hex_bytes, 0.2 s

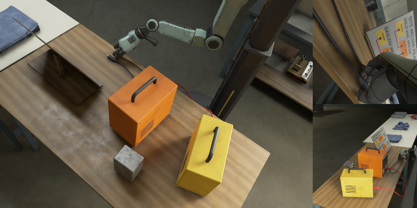R -85 1096 1079, -46 84 27, -62 -9 -78, 32, tips 20 32 148, 31 85 150, 8 81 149, -13 48 80. Base. Camera 1118, 10 83 55, 99 -12 0

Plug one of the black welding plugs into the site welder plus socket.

800800800800800800BD88018178008008008007FB811801800800800800800800
